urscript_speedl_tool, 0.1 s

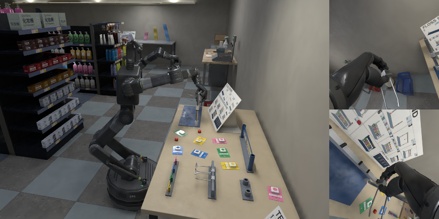R 277 634 1639, -31 86 -41, 95 25 -19, 14, tips 15 31 124, 23 60 125, 7 59 125, -10 43 56, -22 41 51. L 132 473 2120, 41 91 9, -88 42 -21, 14, tips 15 -31 124, 24 -60 125, 7 -60 125, -10 -43 56, -22 -41 51. Base. Camera 827, 0 40 92, 100 -1 0

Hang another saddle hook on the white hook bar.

speedl(in_tool([0.010, -0.013, 0.021, -0.48, -0.02, 0.25]), a=5) # right
rq_move(255) # right
set_thumb([0.000, 0.000, 0.000]) # right
set_index([0.000, 0.000, 0.000]) # right
set_middle([0.000, 0.000, 0.000]) # right
set_ring([0.000, 0.000, 0.000]) # right
set_little([0.000, 0.000, 0.000]) # right
speedl(in_tool([0.000, 0.000, 0.000, 0.00, 0.00, 0.00]), a=5) # left
rq_move(253) # left
set_thumb([0.000, 0.000, 0.000]) # left
set_index([0.000, 0.000, 0.000]) # left
set_middle([0.000, 0.000, 0.000]) # left
set_ring([0.000, 0.000, 0.000]) # left
set_little([0.000, 0.000, 0.000]) # left
set_base([0.000, 0.000, 0.00])
